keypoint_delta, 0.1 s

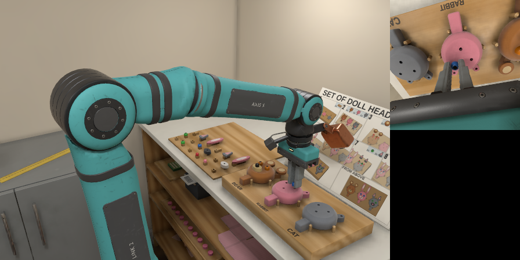R 264 564 872, 0 100 0, -48 0 88, 15. Base. Camera 666, -1 41 91, 100 3 0

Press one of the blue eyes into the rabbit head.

R500510500498500505503500496 B500500500
